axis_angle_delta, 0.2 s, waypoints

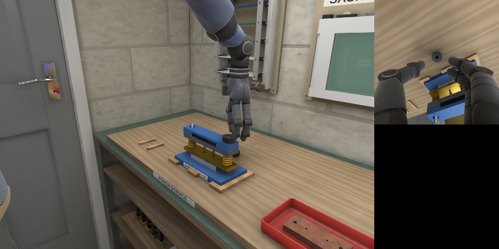R 838 122 872, -1 0 -100, -21 -98 0, 53, tips 0 -39 177, 15 37 178, -15 37 178. Camera 450 -556 1170, 29 90 -34, 95 -32 -2

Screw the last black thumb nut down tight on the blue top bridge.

position: 0.1 0.0 -2.7; rotation: 0.05 -0.01 1.00 10.0; gripper: 5.3; thumb: 0.0 0.0 0.0; index: 0.0 0.0 0.0; middle: 0.0 0.0 0.0
